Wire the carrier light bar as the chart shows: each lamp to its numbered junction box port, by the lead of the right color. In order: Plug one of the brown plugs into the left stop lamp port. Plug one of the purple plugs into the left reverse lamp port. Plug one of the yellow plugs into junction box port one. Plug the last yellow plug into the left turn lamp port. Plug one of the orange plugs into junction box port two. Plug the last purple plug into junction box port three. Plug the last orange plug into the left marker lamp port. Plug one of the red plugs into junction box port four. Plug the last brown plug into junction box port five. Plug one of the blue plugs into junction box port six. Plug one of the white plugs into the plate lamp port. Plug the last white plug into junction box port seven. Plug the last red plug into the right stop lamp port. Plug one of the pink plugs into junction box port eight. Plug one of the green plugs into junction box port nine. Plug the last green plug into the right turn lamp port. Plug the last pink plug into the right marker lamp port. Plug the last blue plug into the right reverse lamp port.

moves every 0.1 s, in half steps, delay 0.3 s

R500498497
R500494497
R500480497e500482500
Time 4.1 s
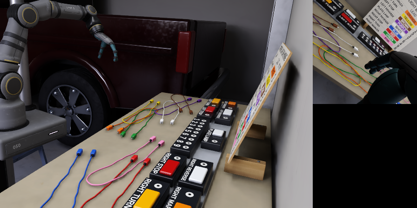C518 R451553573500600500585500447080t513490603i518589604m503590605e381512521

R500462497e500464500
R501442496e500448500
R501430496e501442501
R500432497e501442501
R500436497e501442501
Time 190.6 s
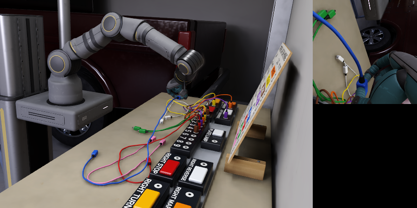C518 R531578504543579544426503568004t515527591i516549592m505538552e469516507

R516502462508582559500
R517504460511584559500
R516506459514586559500
R516508459517586559500
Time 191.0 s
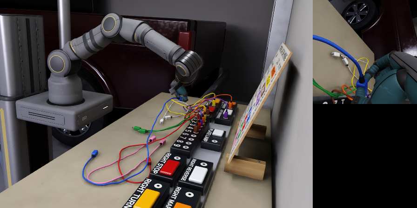C518 R533578499534589530458486590004t515527591i516549592m505538552e469517506

R516508459518586558500
R516512456522584557500
R516514456527584555500
R516518456528584554500
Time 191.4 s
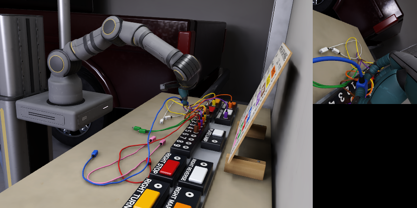C518 R535579492516596524508474596004t515527591i516549592m505538552e470520503

R514520458531586551500
R514524460532584550500
R513526462534580545500
R511528463532574541500t502509496i501490494m500500501
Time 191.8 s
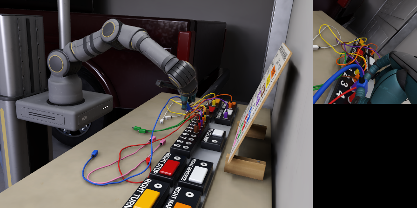C518 R537581486500594533557473577004t515527591i516549592m505538552e470522500

R509530469531566537500
R507530473528558531500
R504530479525552526500i502491494
R504532482524548521500
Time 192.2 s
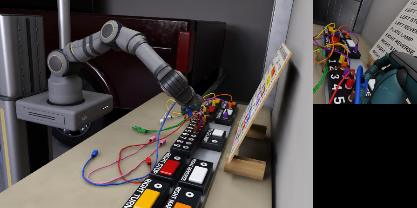C518 R538585481495586551589481541004t515527591i516549592m505538552e470523498

R504536484523542520500
R503542486518536516500
R504546487514526511500
R503536492510518507500
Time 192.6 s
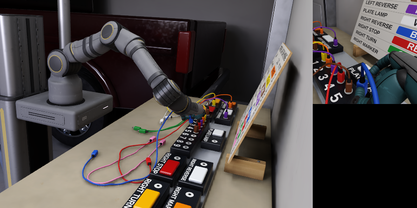C518 R540590477500577564599492510004t516527591i515549592m505538553e470524497

R501522496
R500508497501504501500
hold
hold
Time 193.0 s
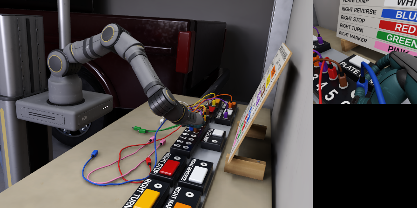C518 R540596476506571571600499493004t516527591i515549592m505538553e471526496

R500500500
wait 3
R499498501
hold
hold
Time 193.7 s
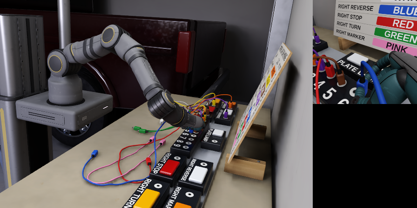C518 R541597475506570571600500491004t516527591i515549592m505538553e471527496

hold
R508500514499500499500
R518502527497500497500
R521508533494500494500
R518512527494500494500
R511512517
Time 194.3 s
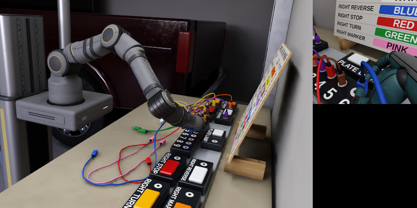C518 R541597476506570571600500491004t516527591i515549592m505538553e471526497

R504510507497500497500
R501510501
R500510500
R500510500t500509496
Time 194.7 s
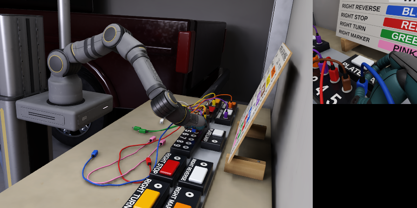C518 R544599480508572569600497491004t516527591i515549592m505538553e472526499

R500508500
hold
R500506500t500511495i502489493
R499506499t500513494i503487492
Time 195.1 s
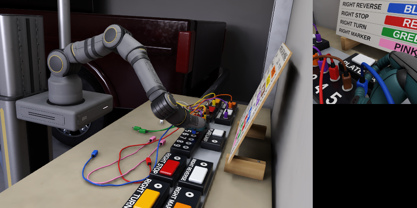C518 R544600481509572569600496491004t516527591i515549592m505538553e472527499

Rt500515493i503486491
R499508499t501516492i504484490
R500510500t501518490i504483488
R500514500t501519489i504482487
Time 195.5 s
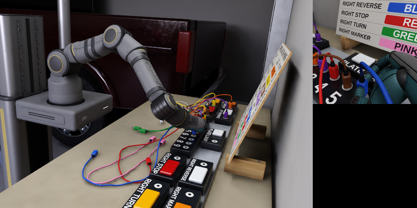C518 R544601481509572568600496491004t516527591i515549592m505538553e472527499

R500516500
R500518500t501519490
R500520500
R500522500
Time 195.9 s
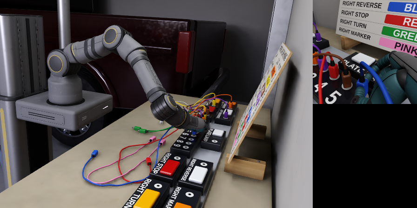C518 R544601481509572568600496491004t516527591i515549592m505538553e472527499

R500522500
R500524500
R500524500
R500522500
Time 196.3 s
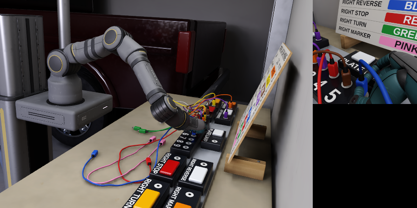C518 R544602481509572568600496491004t518527591i516549591m505538553e472528498

R499520501
R499520501
Rt499520489i503483490
hold
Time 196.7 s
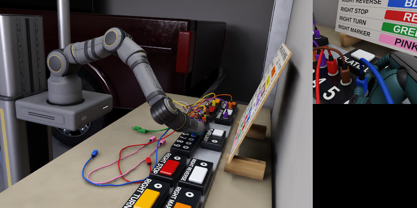C518 R544604480509572568600496491004t518527591i516549591m505538553e473529498

hold
R500508503t499510495i501491495
R500498503t499500500i500499500
R500496503t500499500i500501500
R499494501t500498500i500502500
R499494501t500497500i500503500
R500492497t500497500i500503500
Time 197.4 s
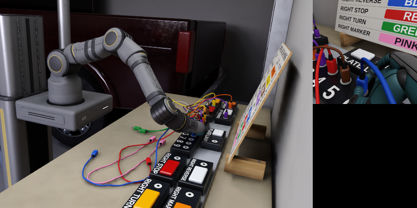C518 R544604480509572568600496491004t518526590i515549591m505538553e473529498

R497488483t500497500i500503500
R496480465t498499500i499504500m500499504
R492462435m500498506
R489444412t497500500m500498506
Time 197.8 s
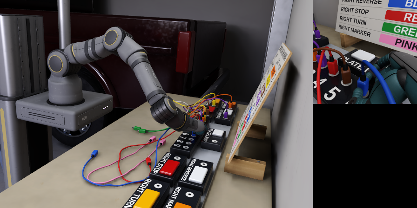C518 R544603480509572568600496491009t518523590i515552591m505538553e473528498

R488420402i500501501m500500505
R486402409m500501504
R489380432497502497500
R490370459492506494500
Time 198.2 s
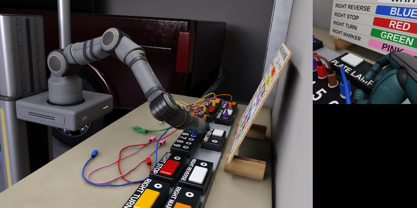C518 R543597471509572568600496491010t516522590i514556591m505536559e471529495

R490384501479518487500
R487410541465528481500
R483440582448538479500
R477466613435546480500
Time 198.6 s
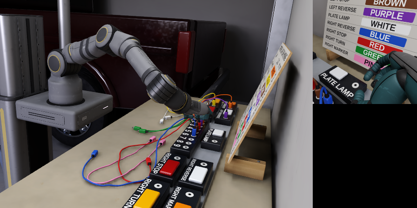C518 R541580460511574566599495490011t515522590i515556592m505537562e467527490

R471486621434546487500
R467500612443540497500
R468508593452534505500
R474508582458530508500e425464555
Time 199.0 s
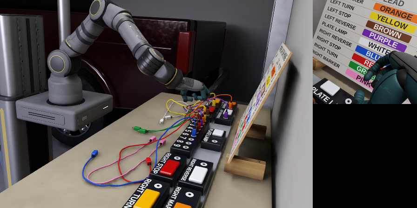C518 R541569471532586539594477473011t515522590i515556592m505537562e459505508

R477510576462526510500e446478562
R477514573466524514500e469492579
R480518571470522515500e484508603
R484514569472522517500
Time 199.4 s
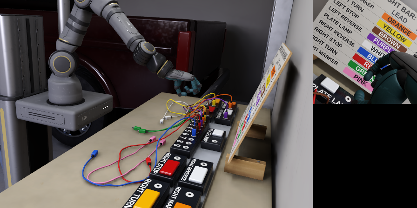C518 R537570485537592508587468463011t515522590i515556592m505537562e442492521

R487506569472520514500
R488500571470520513500
R485506593463528520500
R482516624453538532500
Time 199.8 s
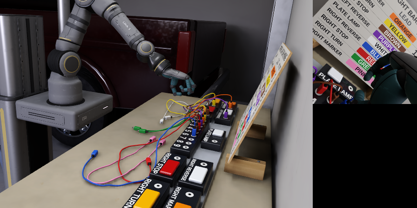C518 R534573495529595489585470457011t515522590i515556592m505537562e439492535

R478528648449546548500
R475540660450550555500
R474552647459550561500
R475562631469548559500
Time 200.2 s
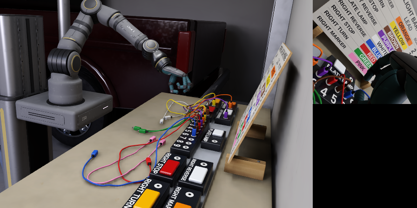C518 R531574509513594467582471450011t515522590i515556592m505537562e437503561

R478568609480542556500
R483572590487536552500
R486584571494530545500
R490600555498524538500
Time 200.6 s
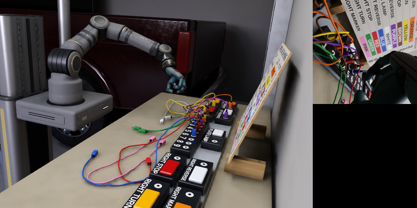C518 R527581531475583450574483435011t515522590i515556592m505537562e441521575

R493606535500518525500
R496600521
R497572508
hold
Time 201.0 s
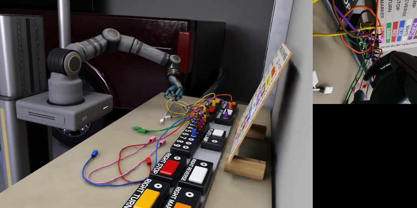C518 R524594543449571452565497424011t515522590i515556592m505537562e453534574

R499516499
hold
hold
hold
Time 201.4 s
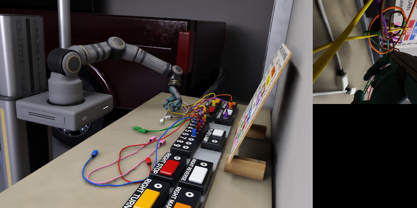C518 R523605545444569454563499422011t515522590i515556592m505537562e459543573

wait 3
R501500496
hold
hold
R500498497
hold
hold
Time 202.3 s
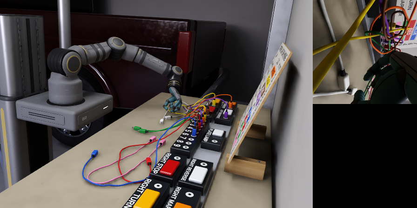C518 R523605545444569455563499422011t515522590i515556592m505537562e459543573

R499520496500508503500
R500538494499514504500
R499552493499514504500
R500550494500510503500
R499536496
hold
